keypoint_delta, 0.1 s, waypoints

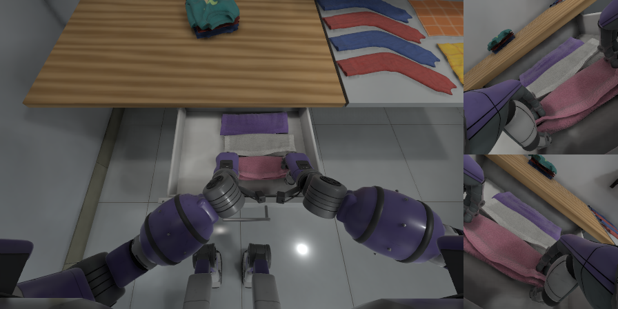R 176 580 194, 0 100 5, 0 -5 100, 30, tips 15 24 124, 21 70 125, 4 70 125, -13 70 122. L -1 581 196, 0 100 5, 0 5 -100, 30, tips 15 -25 125, 21 -70 125, 4 -70 125, -13 -69 122. Base. Head 0 66. Camera 1262, 0 91 41, 100 0 0

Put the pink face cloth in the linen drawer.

R500501501500499486500501500t500496500i500503500m500503500r500504500 L500500500500499484500501502t500505500i500495500m500495500r500496500 E500497
